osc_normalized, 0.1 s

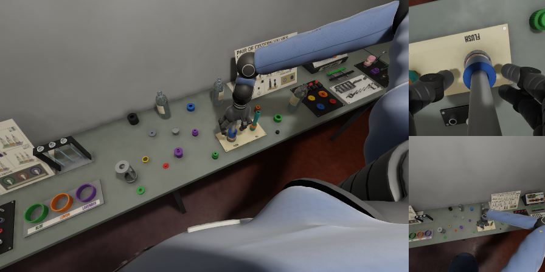R 591 -364 96, 1 2 -100, 18 98 2, 60, tips 0 -42 177, 15 41 178, -15 41 178. Base. Head -21 57. Camera 123 -34 889, 51 -19 -84, -36 -93 0

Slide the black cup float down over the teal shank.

[-0.003, 0.001, 0.117, 0.000, 0.000, 0.000, 0.18, 0.000, 0.000, 0.000, 0.000, 0.000, 0.000, 0.000, 0.000, 0.000, 0.000, 0.000, 0.000, 0.000, 0.000]
